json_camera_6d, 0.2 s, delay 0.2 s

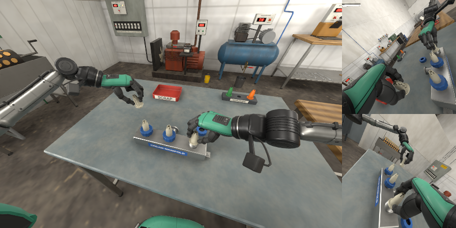R 86 79 398, -28 56 78, -74 -64 19, 22, tips 15 27 125, 24 64 126, 6 64 125, -10 43 56, -22 42 51. L -142 -57 468, 36 60 71, -87 48 4, 17, tips 15 -29 124, 23 -61 125, 6 -61 125, -10 -43 56, -22 -42 51. Base. Head 7 35. Camera 432, -2 -73 -68
{"right": {"position": [0.086, 0.079, 0.398], "rotation": [-0.608, 0.528, -0.592, -0.743, -0.642, 0.191], "gripper": 0.022, "thumb": [0.015, 0.027, 0.125], "index": [0.024, 0.064, 0.126], "middle": [0.006, 0.064, 0.125], "ring": [-0.010, 0.043, 0.056], "little": [-0.022, 0.042, 0.051]}, "left": {"position": [-0.142, -0.057, 0.468], "rotation": [0.323, 0.637, -0.700, -0.874, 0.484, 0.037], "gripper": 0.017, "thumb": [0.015, -0.029, 0.124], "index": [0.023, -0.061, 0.125], "middle": [0.006, -0.061, 0.125], "ring": [-0.010, -0.043, 0.056], "little": [-0.022, -0.042, 0.051]}, "base": [0.000, 0.000, 0.000], "head": [0.131, 0.619]}

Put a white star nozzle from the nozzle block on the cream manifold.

{"right": {"position": [0.086, 0.072, 0.391], "rotation": [-0.604, 0.530, -0.594, -0.746, -0.640, 0.187], "gripper": 0.048, "thumb": [0.015, 0.014, 0.125], "index": [0.024, 0.080, 0.126], "middle": [0.007, 0.079, 0.125], "ring": [-0.010, 0.041, 0.062], "little": [-0.022, 0.041, 0.055]}, "left": {"position": [-0.142, -0.057, 0.468], "rotation": [0.323, 0.637, -0.700, -0.874, 0.484, 0.037], "gripper": 0.003, "thumb": [0.016, -0.039, 0.121], "index": [0.022, -0.056, 0.123], "middle": [0.006, -0.057, 0.123], "ring": [-0.010, -0.043, 0.056], "little": [-0.021, -0.041, 0.051]}, "base": [0.000, 0.000, 0.000], "head": [0.130, 0.619]}
